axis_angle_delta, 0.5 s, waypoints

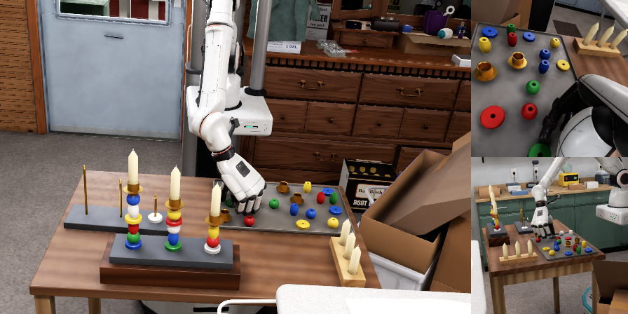R 568 34 12, -29 -2 -96, 59 78 -20, 39, tips 16 -1 176, 29 57 164, 9 61 105, -14 57 94, -30 56 84. Camera 1935 -219 874, -88 14 -45, 12 99 8

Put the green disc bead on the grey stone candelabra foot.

position: 0.0 0.0 0.0; rotation: -0.12 -0.91 -0.40 0.2; gripper: 1.5; thumb: 0.2 1.6 0.1; index: 0.0 0.0 0.0; middle: 0.0 0.0 0.0; ring: 0.0 0.0 0.0; little: 0.0 0.0 0.0
